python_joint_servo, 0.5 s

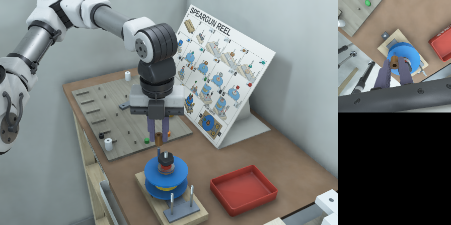R joints -42 108 73 130 66 91 41, 547 -155 1011, 1 0 -100, 75 -66 1, 17. Torso joints 614. Base. Camera 191 -638 1503, 51 64 -58, 78 -62 0
arm.servo_j([-0.741, 1.881, 1.278, 2.262, 1.154, 1.587, 0.719])
arm.gripper.move(0.017)
torso.move(0.614)
base.move(0.000, 0.000, 0.000)

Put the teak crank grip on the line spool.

arm.servo_j([-0.736, 1.868, 1.305, 2.288, 1.188, 1.561, 0.707])
arm.gripper.move(0.000)
